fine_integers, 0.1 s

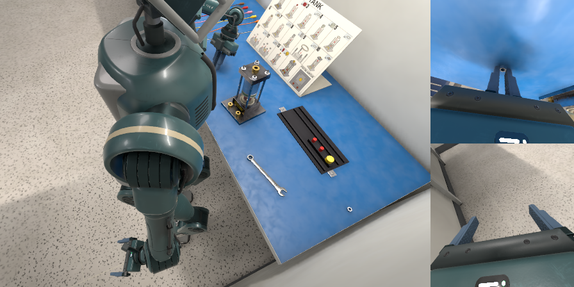R -183 -311 478, -82 -1 -57, -1 100 0, 110. L 177 405 915, -29 -30 -91, 69 -72 1, 12. Base. Camera 134 -428 1568, 6 55 -84, 100 2 9
-18305,-31072,47766,120,-21826,78,11000,17735,40500,91518,27052,10855,-5806,1199,0,0,0

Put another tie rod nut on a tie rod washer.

-18297,-31079,47780,119,-21824,80,11000,17920,40271,92519,27018,10831,-5777,797,1,-3,-1
